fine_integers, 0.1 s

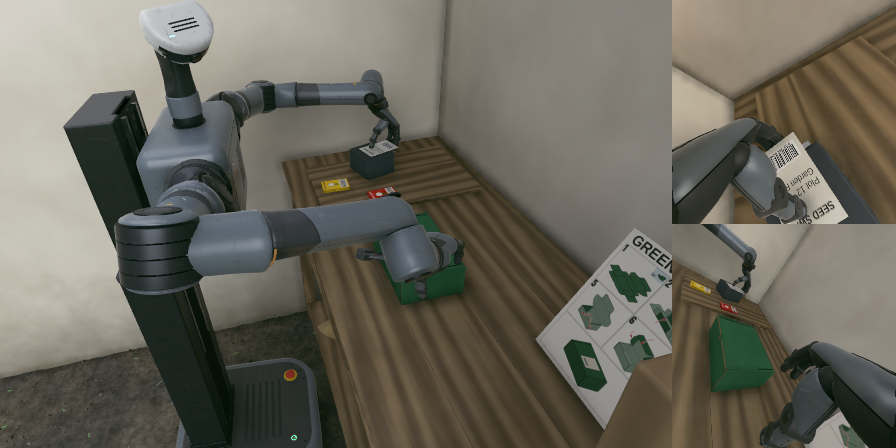R 493 -284 1014, 17 21 -96, 60 75 27, 78, tips 17 -1 123, 28 94 125, 6 94 125, -17 94 121. L 563 503 913, -32 -13 -94, -86 -37 35, 73, tips 16 -2 124, 28 -91 125, 6 -92 125, -17 -92 121. Base. Camera 258 -936 1613, 7 82 -57, 99 -13 -6
49270,-28419,101374,10058,28525,3852,7808,1654,-64,12336,2790,9419,12498,560,9369,12459,-1682,9400,12076,56340,50345,91310,23612,-15623,-2883,7266,1644,-250,12394,2764,-9136,12477,560,-9196,12452,-1660,-9160,12085,0,0,0

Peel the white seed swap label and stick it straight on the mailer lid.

49279,-28411,101375,10059,28525,3859,7808,1646,-59,12339,2813,9412,12500,560,9386,12460,-1648,9420,12074,56229,50367,91341,23596,-15603,-2974,7241,1653,-250,12398,2786,-9163,12458,560,-9179,12451,-1685,-9141,12086,0,0,1
